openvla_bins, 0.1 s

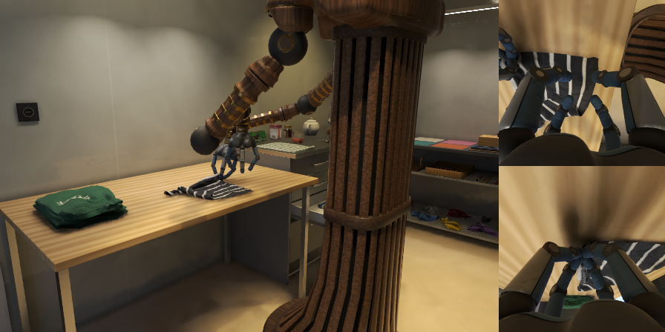R -156 58 1923, -24 97 -3, 5 -2 -100, 1, tips 0 -11 175, 11 0 174, 2 9 174, -10 -2 174. L -35 8 1739, -1 97 25, 100 0 3, 58, tips 0 38 179, 39 0 179, 0 -39 179, -39 0 179. Base. Camera 1319, 0 -98 -22

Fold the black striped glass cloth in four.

128 128 128 128 128 128 0 128 128 128 128 128 128 128 128 128 128 128 128 130 128 127 127 129 127 75 128 128 128 128 128 128 128 128 128 128 128 128 128 128 128
